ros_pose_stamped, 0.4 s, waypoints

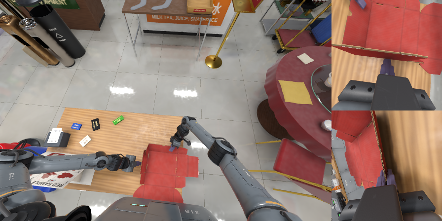R 260 -32 836, -59 31 -75, 78 -2 -62, 7. L 141 182 894, -3 -50 -87, -100 5 0, 0. Base. Head 6 69. Camera 216 6 1768, 36 4 -93, 10 -100 0
right_pose: {position: {x: 0.2605, y: -0.0323, z: 0.8356}, orientation: {x: -0.704, y: -0.615, z: 0.128, w: 0.331}}
right_gripper: {position: 0.0074}
left_pose: {position: {x: 0.1410, y: 0.1823, z: 0.8943}, orientation: {x: 0.665, y: -0.701, z: 0.178, w: 0.187}}
left_gripper: {position: 0.0000}
base: {forward: 0.0000, left: 0.0000, turn_left: 0.000}
head: {pan: 0.099, tilt: 1.200}

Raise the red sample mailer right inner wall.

right_pose: {position: {x: 0.2595, y: -0.0321, z: 0.8336}, orientation: {x: -0.709, y: -0.612, z: 0.134, w: 0.324}}
right_gripper: {position: 0.0001}
left_pose: {position: {x: 0.1366, y: 0.1309, z: 0.8845}, orientation: {x: 0.665, y: -0.700, z: 0.178, w: 0.188}}
left_gripper: {position: 0.0002}
base: {forward: -0.0002, left: 0.0000, turn_left: 0.000}
